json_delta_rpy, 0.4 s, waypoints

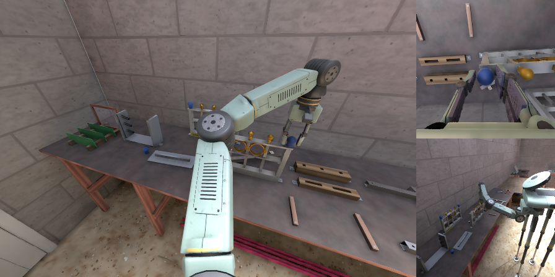R 720 -293 242, 0 0 -100, 32 95 0, 40. Base. Head 4 35. Camera 244 6 558, 82 6 -57, 7 -100 0

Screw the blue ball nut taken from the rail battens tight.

{"arm": {"position": {"x": 0.0, "y": 0.2, "z": 0.0}, "rotation": {"roll": 0.1, "pitch": 0.0, "yaw": 48.0}}, "base": {"forward": -0.1, "left": -0.1, "turn_left": 0.0}}
